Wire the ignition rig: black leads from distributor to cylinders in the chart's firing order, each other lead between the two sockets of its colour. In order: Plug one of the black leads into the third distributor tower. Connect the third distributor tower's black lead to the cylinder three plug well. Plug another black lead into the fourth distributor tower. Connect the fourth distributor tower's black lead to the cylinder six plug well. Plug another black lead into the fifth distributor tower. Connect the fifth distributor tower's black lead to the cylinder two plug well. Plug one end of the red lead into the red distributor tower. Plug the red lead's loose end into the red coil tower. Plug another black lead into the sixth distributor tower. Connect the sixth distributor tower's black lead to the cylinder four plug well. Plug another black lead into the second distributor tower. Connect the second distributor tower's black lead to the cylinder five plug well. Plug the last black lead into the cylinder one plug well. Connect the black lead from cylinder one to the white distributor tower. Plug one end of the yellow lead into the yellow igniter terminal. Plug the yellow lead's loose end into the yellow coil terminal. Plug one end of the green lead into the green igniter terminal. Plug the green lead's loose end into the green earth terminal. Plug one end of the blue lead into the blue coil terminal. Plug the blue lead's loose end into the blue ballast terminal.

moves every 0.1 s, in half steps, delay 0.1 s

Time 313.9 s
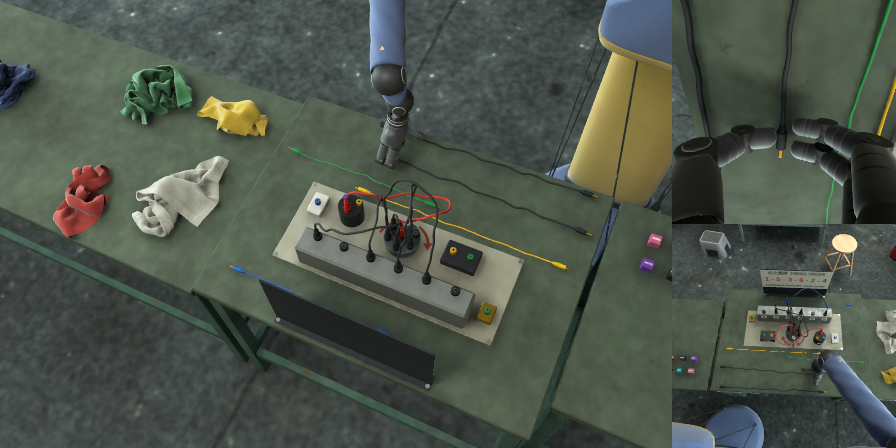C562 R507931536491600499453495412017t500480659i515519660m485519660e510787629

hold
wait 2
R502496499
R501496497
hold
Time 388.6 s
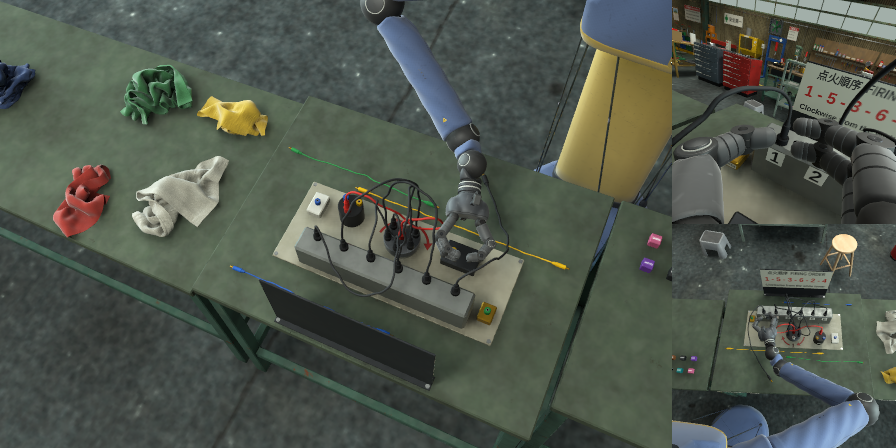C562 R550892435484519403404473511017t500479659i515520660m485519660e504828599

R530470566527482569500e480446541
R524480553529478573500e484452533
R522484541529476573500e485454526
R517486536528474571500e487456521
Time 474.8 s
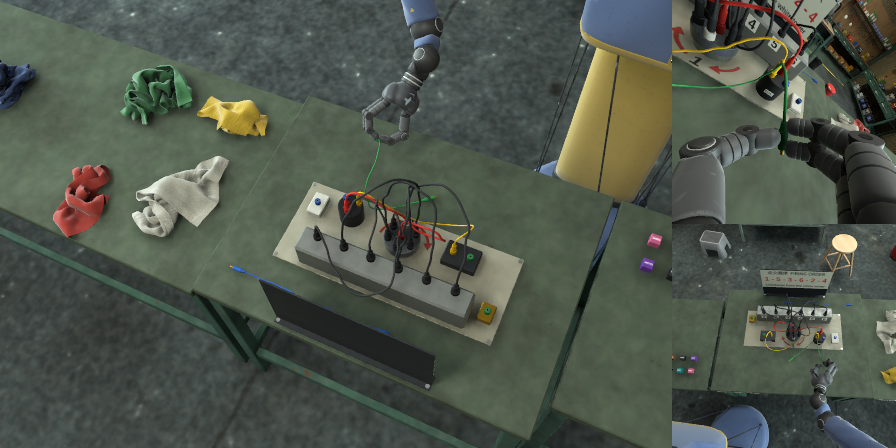C562 R495902531443552437421443524005t500485658i515511659m485512660e507777655

B498510499
B495522497
B493533496
B491543494
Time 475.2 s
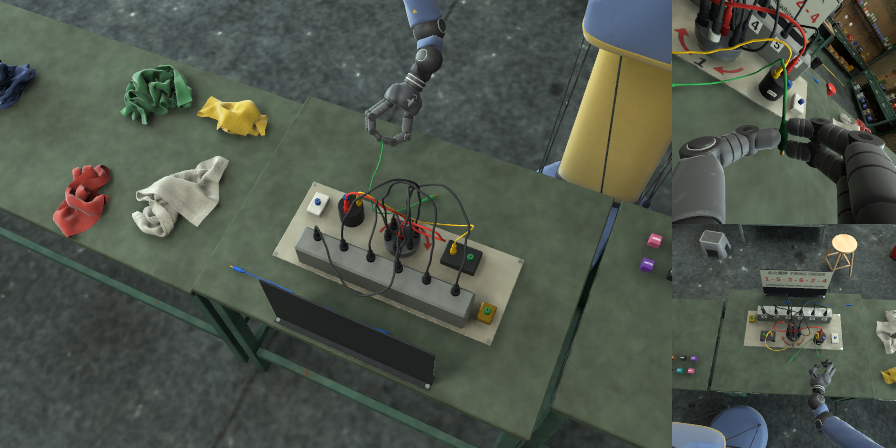C562 R500902530443553437421443524005t500485658i515511659m485512660e516777653

B489552493
B488557493
B487561493
B487562492
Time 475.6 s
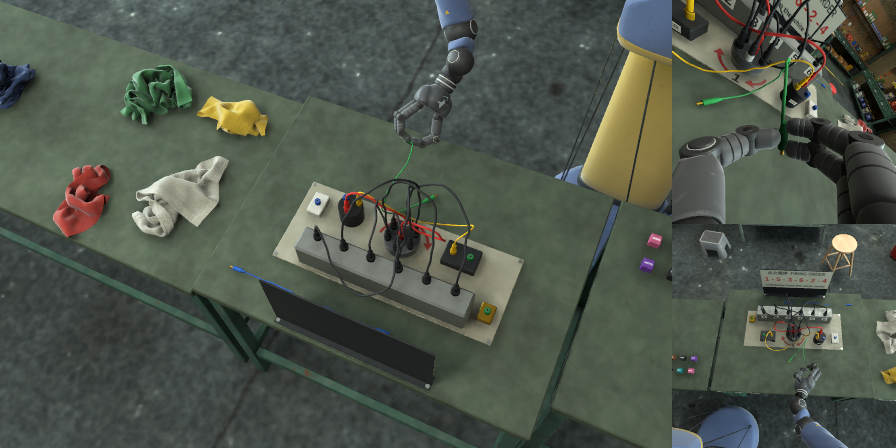C562 R523901526441552438422443526005t500485658i515511659m485512660e542777649

B487560492
B488557492
B489551493
B491542495
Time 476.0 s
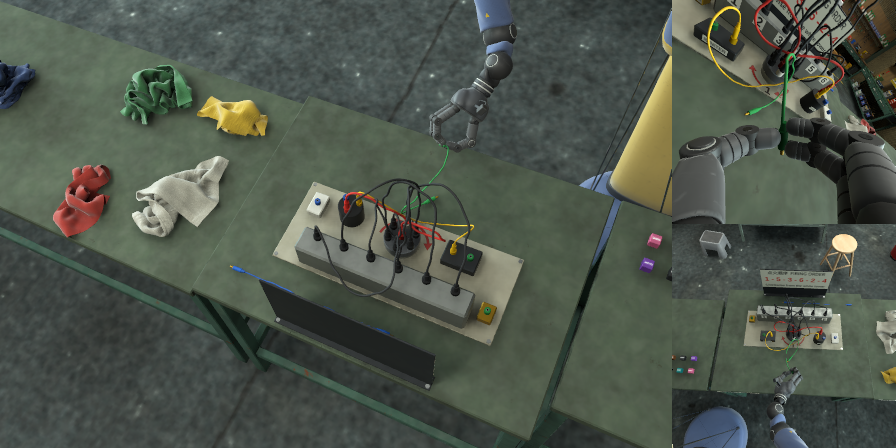C562 R547901522440552439423443527005t500485658i515511659m485512660e568777645

B493531496
B496520497
hold
hold
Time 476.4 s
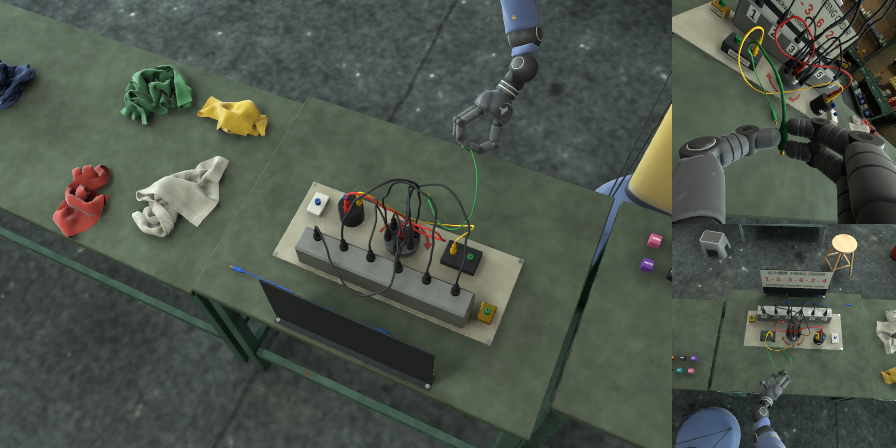C562 R558901520439552440423443528005t500485658i515511659m485512660e578777643

hold
hold
hold
hold
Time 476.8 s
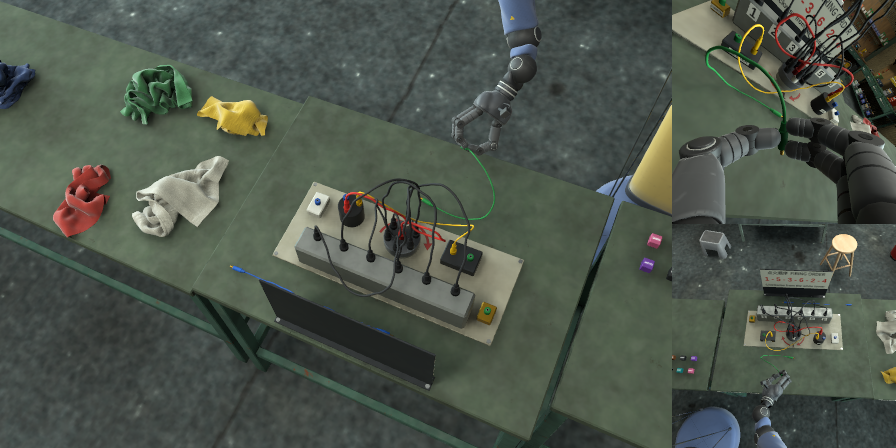C562 R557902520439552440423443528005t500485658i515511659m485512660e577777643

hold
hold
hold
R518498490497502499500
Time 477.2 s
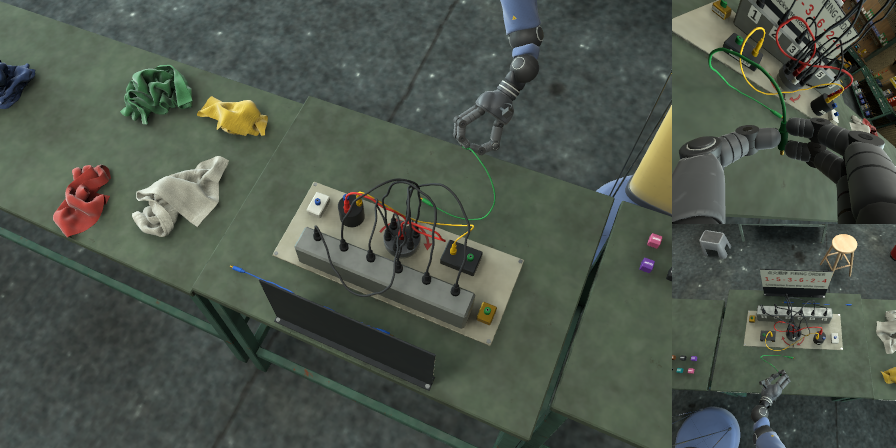C562 R558902520439552440423443528005t500485658i515511659m485512660e577777643

R537496475493504499500
R555496461490506498500
R570498451487506495500
R579498440483508496500
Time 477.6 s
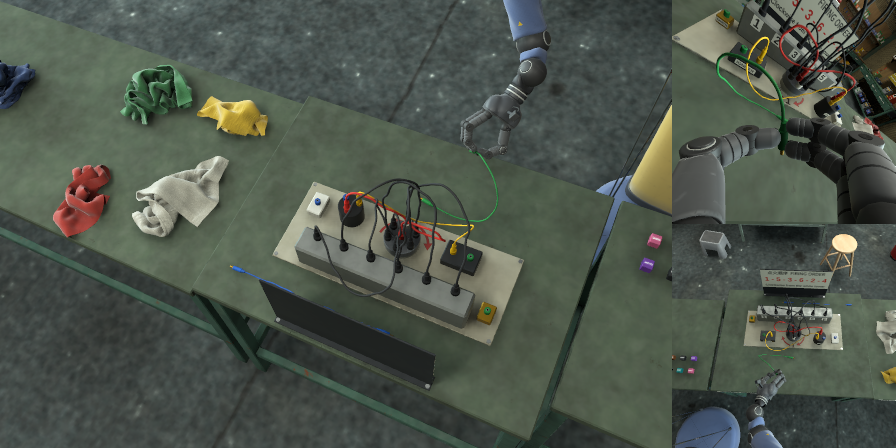C562 R566902514439550439423447534005t500485658i515511659m485512660e576788638

R588500430481510495500
R583502419478510494500
R573506410476510495500e510634420
R557508400474510496500e517632412
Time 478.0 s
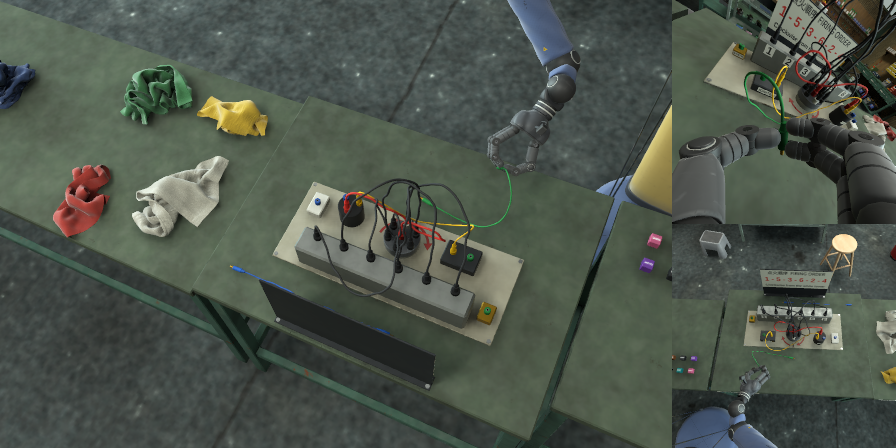C562 R584902497437544436423457546005t500485658i515511659m485512660e576816623

R542508389472510496500
R525512385471510497500e541620437
R505512385468508496500e559616466
R479518394466508497500e553592476
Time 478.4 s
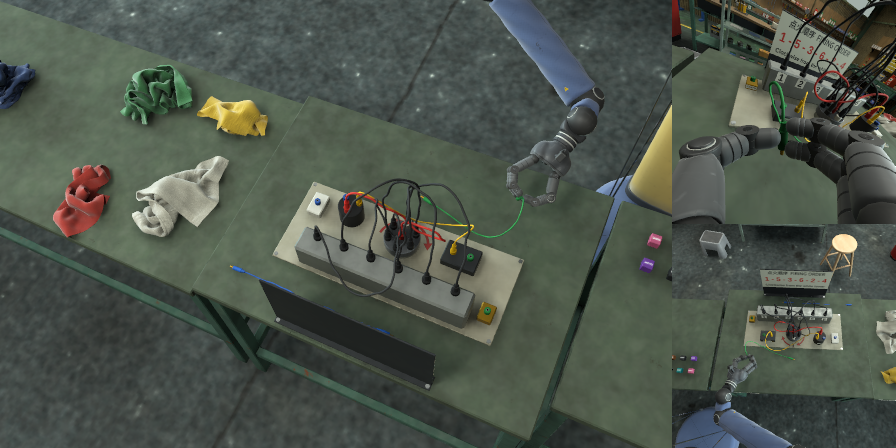C562 R590905472434533433425471559005t500485658i515511659m485512660e585844609

R453520405464506498500t500502500i500497499m500497498
R425520421466504497500
R408522437471502497500
R407514461478500499500e484486483
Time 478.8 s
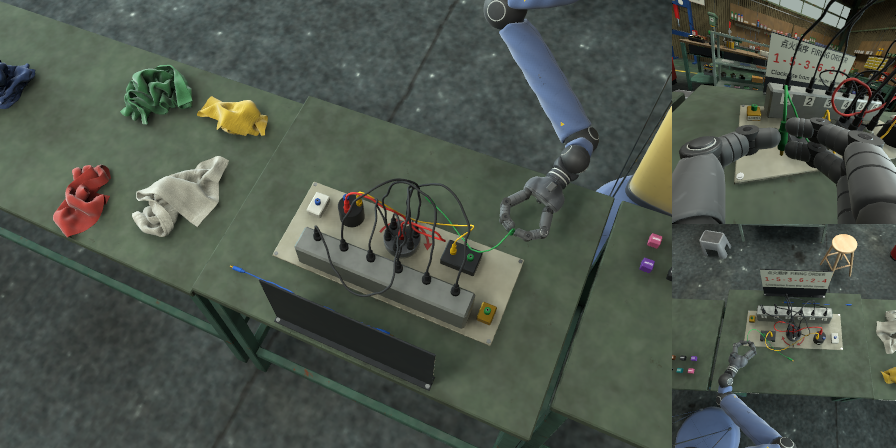C562 R578909452431517430428489569004t500484659i515511659m485512660e590854600

R416508481486500497500e477476492
R431502492493500499500e481474502
R449498498496500500500t500504498i500499500m500497499e486480504
R474498500
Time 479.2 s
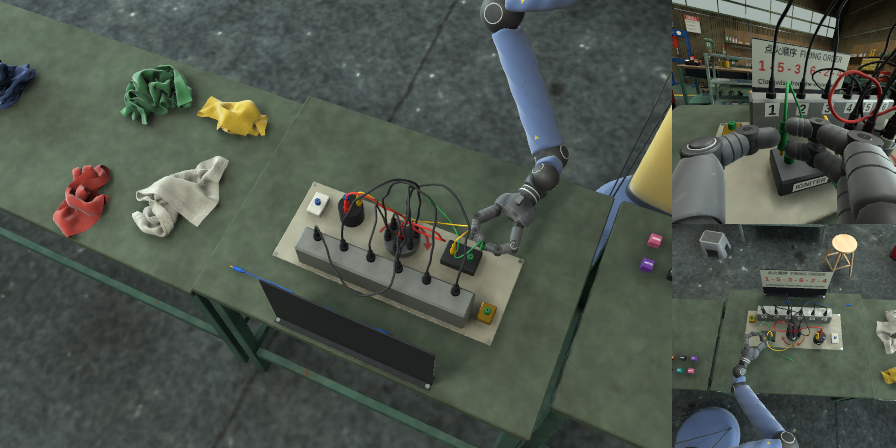C562 R560911448430510429428497570004t500484659i515510659m485512660e587850599

R494498501
hold
hold
hold
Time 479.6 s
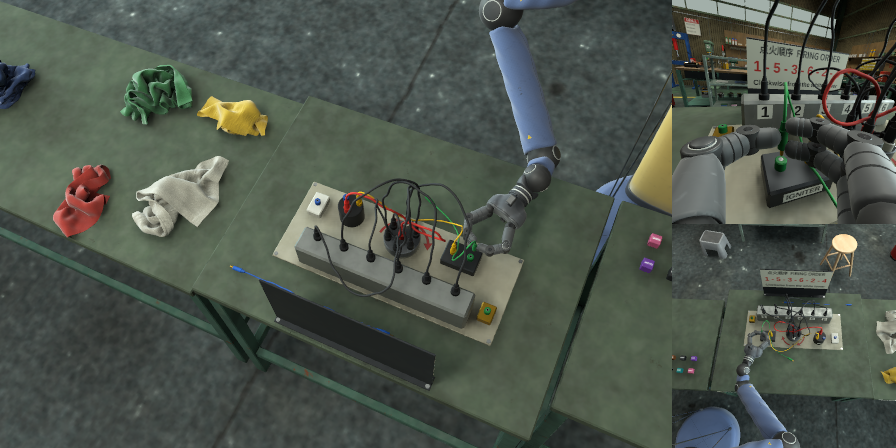C562 R558912448431510429428497570004t500485659i515511660m485512660e586850599

R502498499
R502502499503498501500
R502504499
R502504499
R502506499501500502500
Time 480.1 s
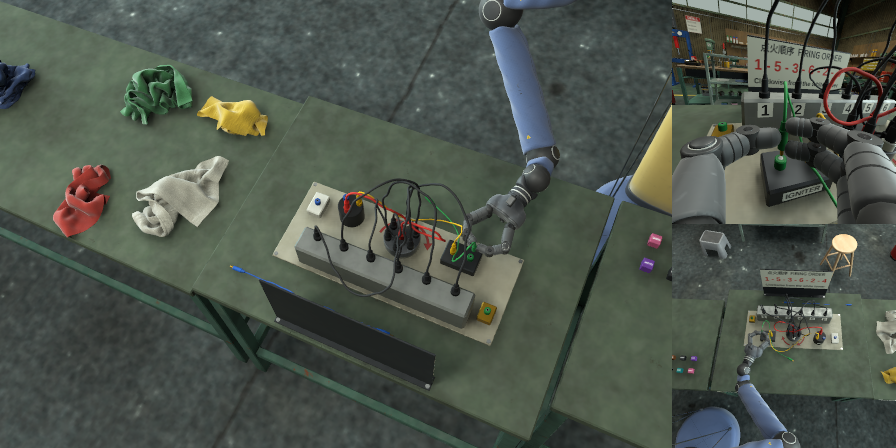C562 R558913447431511428428496569004t500485659i515511660m485512660e586850599

R502504499
R502502499503500501500
R501502497
R498502496
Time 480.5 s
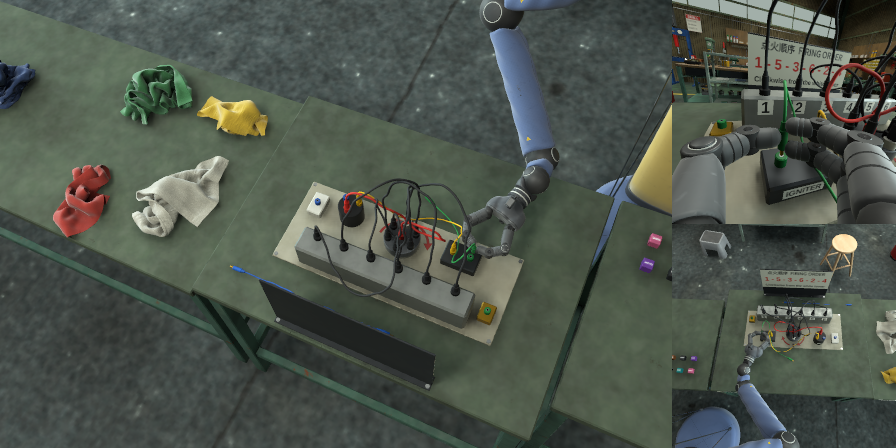C562 R558914447431511429428495569004t500485659i515511660m485512660e587850598

R498502496
R499500498
R499500498
R498500496
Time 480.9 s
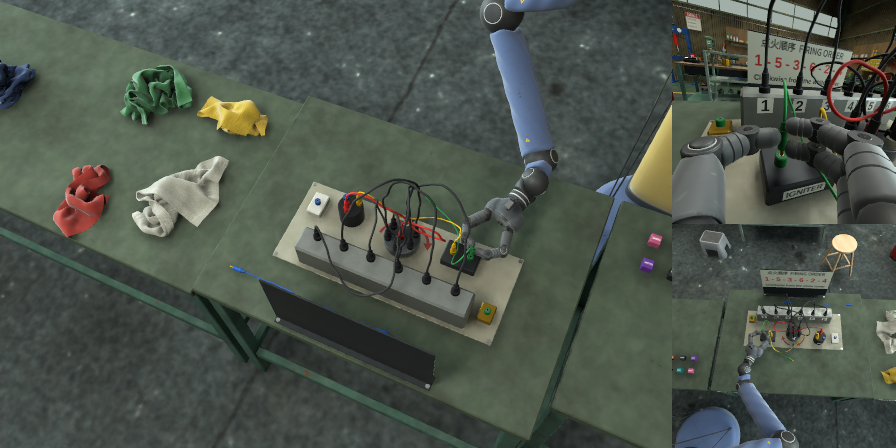C562 R557915446431511429428495569004t500485659i515511660m485512660e587851597

R498500496
R498500496
R499502498
R499502498
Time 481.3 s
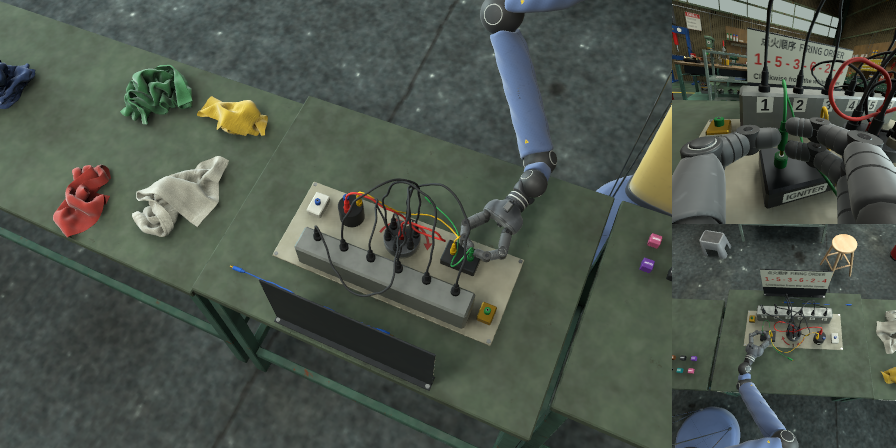C562 R556916446431511429428495569004t500485659i515511660m485512660e587851597

R503496501
hold
hold
hold
